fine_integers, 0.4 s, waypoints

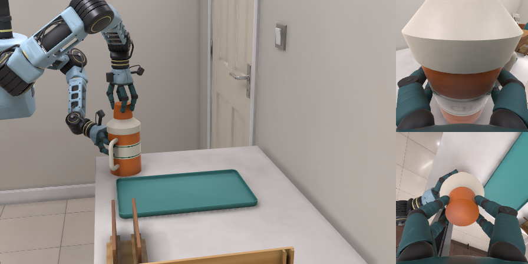R 407 -42 239, 0 0 -100, 33 -95 0, 41, tips 19 -28 130, 19 29 131, -19 29 131, -19 -28 131. L 402 -36 97, 60 -77 -21, -79 -62 0, 105, tips 18 61 131, 19 -61 131, -19 -60 132, -19 60 131. Base. Camera 72 -1599 663, 35 88 -31, 93 -37 0
40749,-4244,23897,30950,5175,-27,4149,1906,-2847,13031,1857,2921,13087,-1857,2939,13069,-1857,-2797,13069,40187,-3563,9694,18800,-9156,15167,10541,1829,6074,13114,1857,-6087,13121,-1857,-6000,13154,-1857,6004,13147,0,0,0

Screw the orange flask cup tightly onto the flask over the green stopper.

40836,-4319,24364,30959,5093,-22,4484,1894,-3072,13032,1857,3168,13099,-1857,3201,13082,-1857,-3027,13079,40185,-3615,9644,19011,-8891,15381,11170,1832,6564,13083,1857,-6569,13098,-1857,-6462,13138,-1857,6490,13129,-7,5,-1
